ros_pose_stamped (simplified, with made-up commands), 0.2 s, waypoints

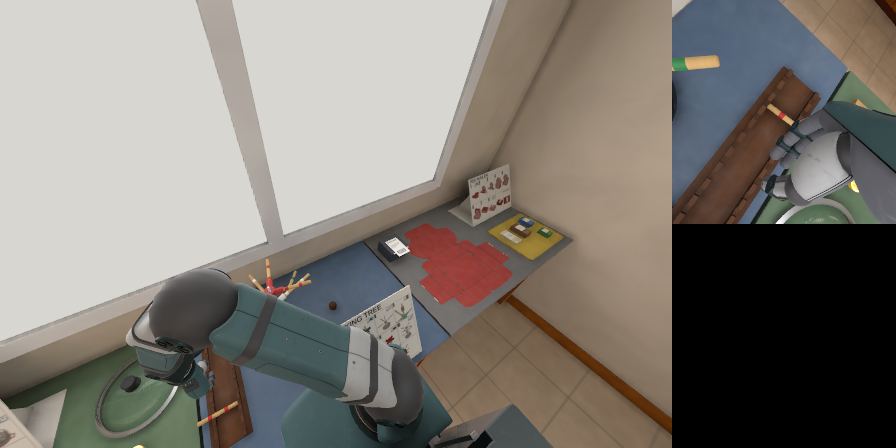R 386 382 171, 62 -2 -78, -78 8 -62, 19, tips 15 30 125, 24 64 126, 7 64 125. Base. Camera 14 133 966, 65 -35 -67, -48 -88 0
pose: {position: {x: 0.3861, y: 0.3825, z: 0.1714}, orientation: {x: -0.637, y: 0.697, z: -0.229, w: 0.237}}
gripper: {position: 0.0190}
thumb: {thumb_x: 0.0154, thumb_y: 0.0299, thumb_z: 0.1247}
index: {index_x: 0.0235, index_y: 0.0639, index_z: 0.1256}
middle: {middle_x: 0.0065, middle_y: 0.0639, middle_z: 0.1252}
base: {forward: 0.0000, left: 0.0000, turn_left: 0.000}

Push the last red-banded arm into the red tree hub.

pose: {position: {x: 0.3499, y: 0.4106, z: 0.1293}, orientation: {x: -0.653, y: 0.683, z: -0.225, w: 0.238}}
thumb: {thumb_x: 0.0154, thumb_y: 0.0301, thumb_z: 0.1247}
index: {index_x: 0.0237, index_y: 0.0645, index_z: 0.1258}
middle: {middle_x: 0.0066, middle_y: 0.0644, middle_z: 0.1253}
